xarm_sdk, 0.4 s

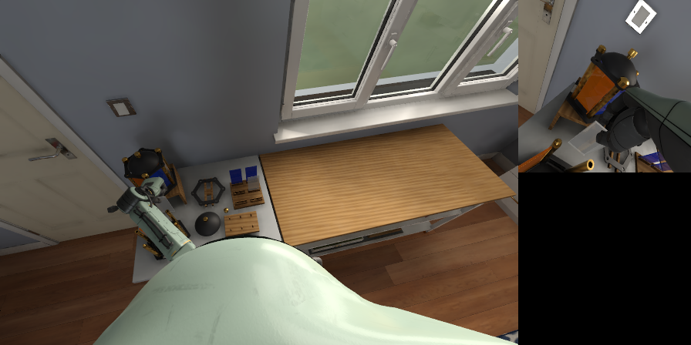R 610 344 962, 4 0 -100, 100 0 4, 0, tips 20 47 149, 31 66 149, 9 64 151, -13 51 67. Base. Camera 101 -13 1787, 56 -10 -82, -18 -98 0
arm.set_servo_cartesian([610.4, 343.6, 962.1, 177.6, 0.2, 89.8])
arm.set_gripper_position(0)
arm.move_thumb(19.7, 47.0, 148.8)
arm.move_index(31.1, 65.9, 149.5)
arm.move_middle(8.6, 64.3, 150.6)
arm.move_ring(-13.4, 50.7, 67.2)
base.move(0.0, 0.0, 0.0)

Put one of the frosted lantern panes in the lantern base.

arm.set_servo_cartesian([595.1, 366.8, 933.4, 177.5, -0.2, 89.4])
arm.move_thumb(21.0, 61.4, 144.0)
arm.move_index(29.7, 59.8, 147.1)
arm.move_middle(7.4, 56.4, 147.0)
arm.move_ring(-13.3, 50.7, 67.2)
